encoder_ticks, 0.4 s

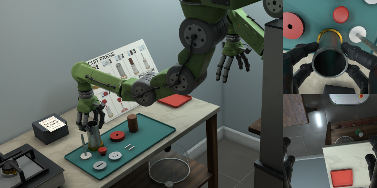R joints 4 -62 88 92 106 164 12, 321 -217 221, 0 0 -100, 0 100 0, 126, tips 18 -74 147, 18 74 147, -18 74 147, -18 -74 147. L joints 17 23 28 48 138 122 43, 581 354 101, 1 0 -100, -22 98 0, 34, tips 19 25 146, 18 -25 145, -18 -24 146, -18 24 146. Torso joints 848. Base. Camera -708 996 947, 73 -51 -45, -61 -78 -10
2097,1337,3052,3097,3254,3910,2181,126,18,-74,147,18,74,147,-18,74,147,-18,-74,147,2245,2307,2362,2599,3618,3435,2541,34,19,25,146,18,-25,145,-18,-24,146,-18,24,146,848,0,0,2048

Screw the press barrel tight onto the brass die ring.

2092,1342,3059,3084,3250,3913,2182,126,18,-74,147,18,74,147,-18,74,147,-18,-74,147,2246,2319,2352,2559,3643,3389,2317,18,18,-2,134,18,12,128,-18,13,127,-18,-14,127,847,0,0,2048
